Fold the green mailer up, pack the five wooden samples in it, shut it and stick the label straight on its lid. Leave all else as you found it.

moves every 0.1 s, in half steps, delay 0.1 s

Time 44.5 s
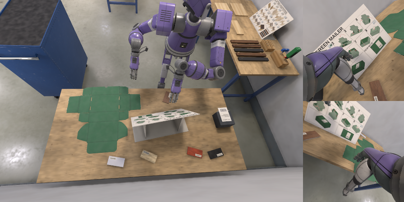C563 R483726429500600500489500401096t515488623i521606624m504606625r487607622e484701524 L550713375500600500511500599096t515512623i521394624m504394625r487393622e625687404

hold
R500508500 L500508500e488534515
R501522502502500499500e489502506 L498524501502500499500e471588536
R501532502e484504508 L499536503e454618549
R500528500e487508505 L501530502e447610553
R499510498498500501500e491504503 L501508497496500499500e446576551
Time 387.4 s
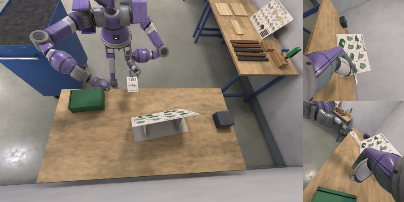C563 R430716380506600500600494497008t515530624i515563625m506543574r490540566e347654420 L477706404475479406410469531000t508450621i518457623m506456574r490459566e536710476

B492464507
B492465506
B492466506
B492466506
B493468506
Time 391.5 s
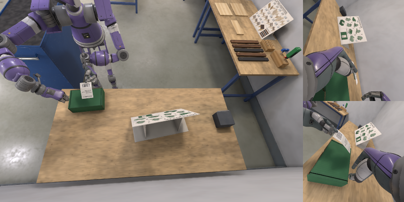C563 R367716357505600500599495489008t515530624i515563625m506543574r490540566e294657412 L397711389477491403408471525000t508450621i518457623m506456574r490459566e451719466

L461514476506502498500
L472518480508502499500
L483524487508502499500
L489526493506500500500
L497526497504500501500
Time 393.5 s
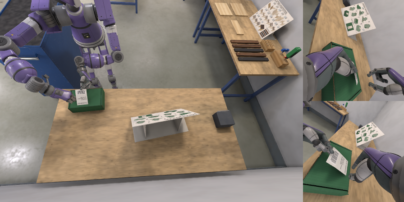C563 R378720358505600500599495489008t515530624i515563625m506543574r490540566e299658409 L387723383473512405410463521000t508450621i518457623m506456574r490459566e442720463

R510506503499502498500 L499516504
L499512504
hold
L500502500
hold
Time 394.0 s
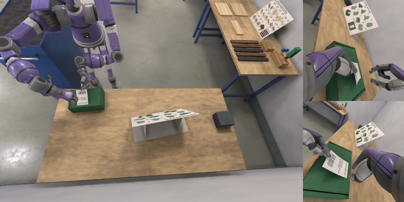C563 R379721359506600500599494489008t515530624i515563625m506543574r490540566e301658408 L386726384473515405410462520000t508450621i518457623m506456574r490459566e441721465

hold
R507506502
R517512505
R526520508
R531526510
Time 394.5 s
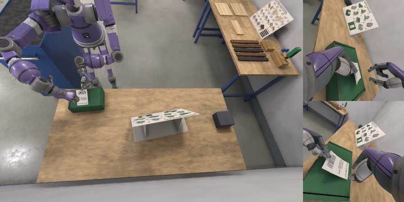C563 R382722359506600500599494488008t515530624i515563625m506543574r490540566e302659408 L386727384473515405410462520000t508450621i518457623m506456574r490459566e441721465

R529528511
R524526508e519502493
R515524505e513502495 L500500500502500499500
R505520502 L499502503504500501500
R501520502 L499504503507502502500
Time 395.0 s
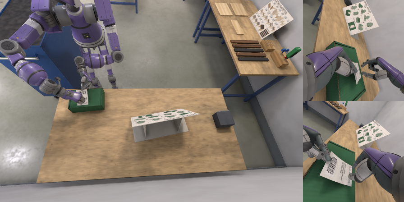C563 R388730361505600500599495489008t515530624i515563625m506543574r490540566e306661406 L387727384473516405410462520000t508450621i518457623m506456574r490459566e441721464

R500518500 L499504503507502502500
R499516503 L501504502507500502500e491508512
R499514503 L500504500e488512515
R498512501 L500504500502500499500e493506509
R501512502 L500502500502500499500
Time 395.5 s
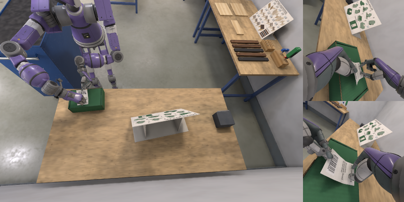C563 R388734362506600500599494488008t515530624i515563625m506543574r490540566e307663406 L386728384472520406410459518000t508450621i518457623m506456574r490459566e440722466

R501512502
R501514502
Rt500500501
hold
Rt500499501
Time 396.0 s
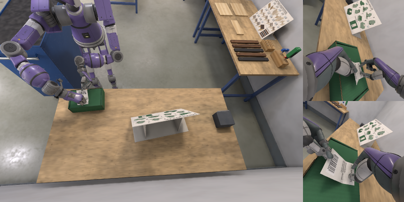C563 R388734362506600500599494488009t515530624i515563625m506543574r490540566e307664406 L386728384472521406410460518000t508450621i518457623m506456574r490459566e440723467

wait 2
Lt507509504i498490503
L501498502t507514504i498486503
L499496509t507517503i497480503
L498494518t508518503i497478503
L497492527t510519504i497476503
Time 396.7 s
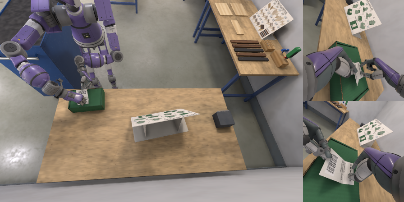C563 R388734362505600500599495488008t518530624i515563625m506543574r490540566e307664406 L386728385472521406410460518000t507454621i518458621m506456574r490459566e440723467

L498490535t512520505i496473505e498514524
Rt494498500 L502488540t513515503i496479502e498520535
Rt494497501 L506488540t509510501i499500500e503516533
R498512501t496496501 L512492532t500493499i501507499
Rt497495501 L514494521t496481496i502515497m500500497r500500498
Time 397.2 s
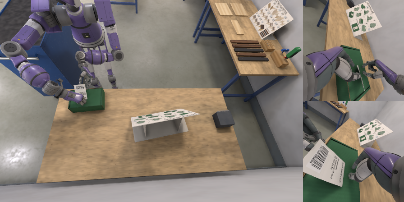C563 R388734362505600500599495488006t515532624i515563625m506543574r490540566e307664406 L387725395472521406410459518017t521475625i515432625m507456574r490459566e440726473

Rt497495501 L508498510t497476493i503517495r500500497
Rt497495501 Li502512496m500500497r500500497
Rt497494501 Lt500492497m500500497r500500497
L501500497m500500497r500500497
Lt498511503i498493503m500501504r500501504
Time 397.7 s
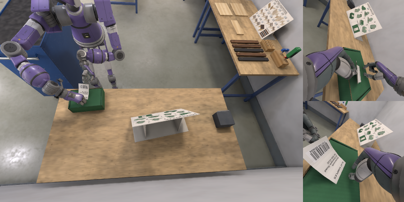C563 R388734362506600500599494488007t515532624i515563625m506543574r490540566e307664406 L388725397472521406410459518000t517456621i517445622m507456570r490459561e442727475

Rt497493501 Lt499508503i499494503
Lt499510503m500501504
Lt500506502m499499501
Rt497492501 Lt500505501
Rt496492502
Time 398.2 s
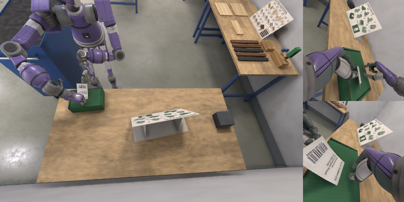C563 R388734362506600500599494488007t515531624i515563625m506543574r490540566e307664406 L389725397472521406410459518004t515467625i516439625m506457574r490460566e442727475

hold
R496512499
Rt496492501
R496508499t497491501
R496498499 Lt500499500
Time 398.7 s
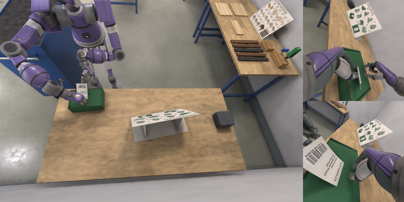C563 R388734362506600500599494488008t515531624i515563625m506543574r490540566e307664406 L389725397472521406410459518007t515469625i516439625m506456574r490460566e442727475

R496482499
R497466499
R500466500t502504499
R500482500t503507499 Lt500499499
hold
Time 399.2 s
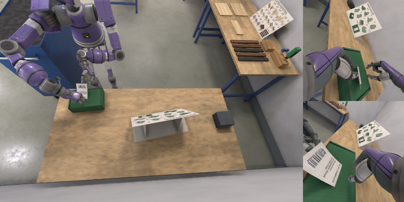C563 R388728362506600500599494488014t513525625i515563625m506543574r490540566e306661406 L388725397472521406410459518006t515468625i516439625m506456574r490460566e442727475

hold
Lt499499500
hold
Ri500502501m500500501
Rt500492501i500512502m499501510
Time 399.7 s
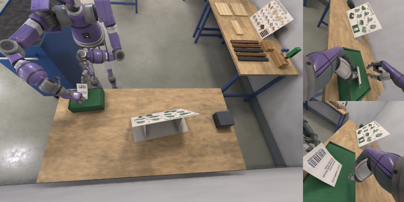C563 R388728362506600500599494488009t515529625i515564625m506543574r490540566e306661406 L389725397472521406410459518004t514467624i516439625m506456574r490460566e442727475

Rt500477502i502525502m498510530
Rt500466500i505533500m498536546 Lt500501500
Rt500468497i504528497m498557538
Rt500480496i507517496m502545518
Rm502527502
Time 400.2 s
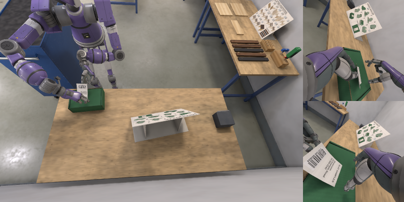C563 R388728362506600500599494489087t515493625i520602625m504588625r490540566e306661406 L389725397472521406410459518005t514467624i516439625m506456574r490460566e442727475

Rm502512499 Lt501500501
Ri501503499
hold
hold
hold
hold
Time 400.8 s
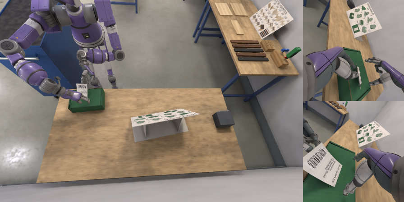C563 R388728362506600500599494489096t515488623i524604625m506606625r490540566e306661406 L389725397472521406410459518005t515468625i516439625m506456574r490460566e442727475

hold
Lt500500499
hold
hold
hold
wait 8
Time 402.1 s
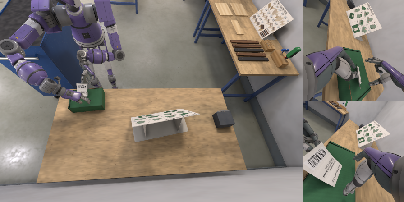C563 R388728362506600500599494489096t515488623i524604625m506606625r490540566e306661406 L389725397472521406410459518005t515468624i516439625m506456574r490460566e442727475

hold
R492498503496504495500t500510501i500496500m500495500
R484494508493510488500i500495500m500494500
R472488512493514479500t500509501i500497500m500494500 Lt500499501
R467484514492518473500t500508501i500502499m500494501
R466484517492522471500t500507500i500504498m500494500
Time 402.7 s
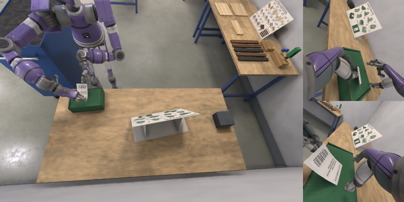C563 R384726364516598494597483481084t515498624i523595627m506600625r490540566e298661410 L389725397472521406410459518005t515467625i516439625m506456574r490460566e442727475

R464486519492524471500t500506500i500504498m500495500
R465486521492524473500t500505500i501509498m500495500e436500547 L499500498
R465488521494522472500t500506500m500495500e444502546 Lt500501499
R466488523496524472500m500495500
R466488525496524472500t500504500i500504499m500495500
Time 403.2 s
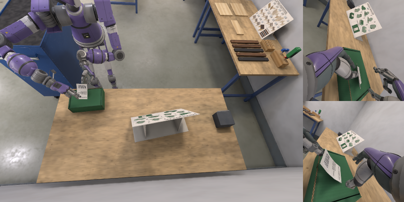C563 R375722368539590481582457463073t515508624i524601626m506591625r490540566e280662422 L388725396472521406410459518004t515467625i516439625m506456574r490460566e442727475

R470486528496524472500t500504500m500495500 L502502499
R469490531498524471500t500504500m500495500
R472490534500524470500m500495500
R472492536501524472500t500503500m500495500
R478494538501522472500t500503500m500495500
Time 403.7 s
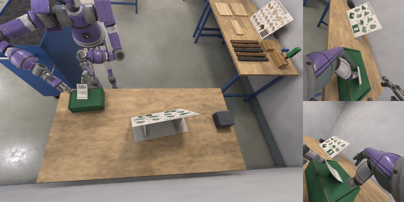C563 R367718376556577467557436448065t515514624i524604625m506583625r490540566e269664435 L389725396472521406410459518005t515468624i516439625m506456574r490460566e442727475

R483498540502522471500m500495500 L499500498
R489500540504520469500t500502500m500495500
R497504544506518468500t500502500m500495500
R507508544505518466500t500502500m500495500 Lt499500501
R516512543506516468500t500502500m500495500
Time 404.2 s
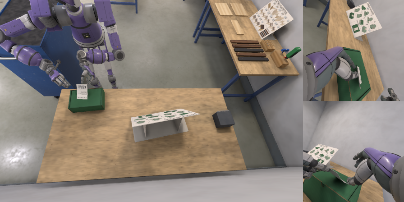C563 R364717387568560457526426437058t515517624i524604625m506575625r490540566e265667441 L388725396472521406410459518005t515468624i516439625m506456574r490460566e442727475

R523516539506512470500t500502500m500495500 L501500497
R528518530505510473500t500502500m500495500
R530520513504506482500t500502500m500495500e535536466
R530518495t500502500m500495500
R531518485499500498500t500502500m500495500 Lt501499499
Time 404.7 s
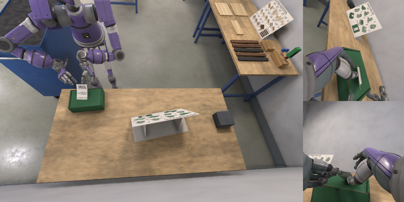C563 R372721394576545453502426433051t515520624i524604625m506567625r490540566e272678434 L389725396472521406410459518005t514468625i516439625m506456574r490460566e442726475

R528518483t500502500m500495500
R522514486t500502500m500495500
R517510489t500502500m500495500
Rt500502500m500495500 Lt500501500
R502502499t500502500m500495500
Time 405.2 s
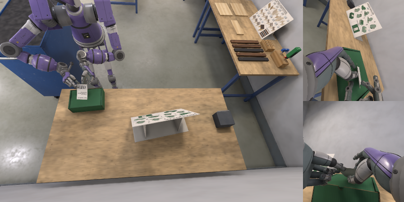C563 R378725391576544453502426433044t515523624i524604625m506560625r490540566e279683429 L389725396472521406410459518004t515467624i516439625m506456574r490460566e442726475

R500500500t500502500m500495500
Rt500503500m500495500
Rm500495500
Rt500503500
Rt500503500
